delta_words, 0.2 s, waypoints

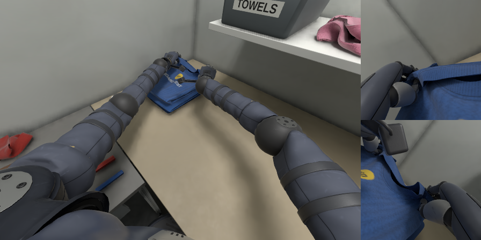R 125 424 658, 13 82 55, 19 -57 80, 21, tips 20 70 108, 21 105 124, 4 106 126, -13 107 122, -28 104 102. L -21 419 816, 18 79 59, -24 61 -75, 10, tips 20 -72 108, 21 -104 125, 4 -90 129, -12 -90 126, -31 -90 109. Base. Head 20 49. Camera 494, 0 75 66, 100 0 0

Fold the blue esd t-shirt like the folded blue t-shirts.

R right 0 open 1t500500500i500500501m500500500r500500500l500500500 L right 0 open 3t500498498i500499500m500489498r500490497l504489495 E500500
